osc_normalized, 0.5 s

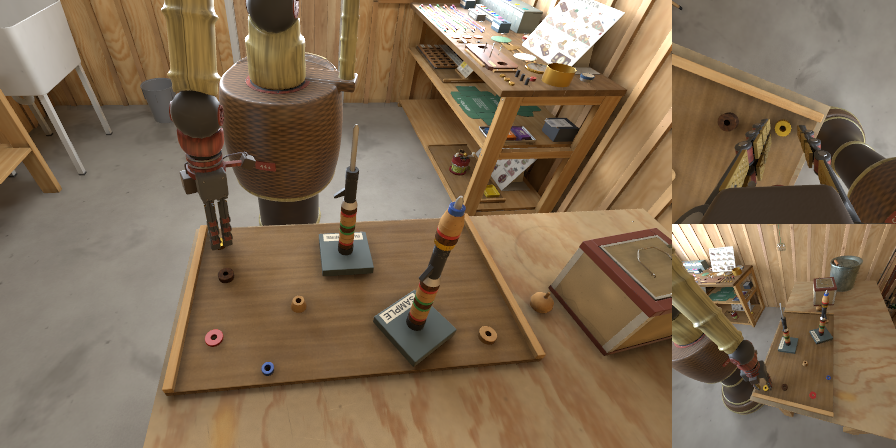R 513 -3 54, 4 -6 -100, -76 -65 1, 43. Camera 1018 332 622, -72 -10 -69, -18 98 4

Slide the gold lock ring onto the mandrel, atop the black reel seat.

[-0.002, 0.003, -0.109, -0.001, -0.004, -0.020, 0.64]
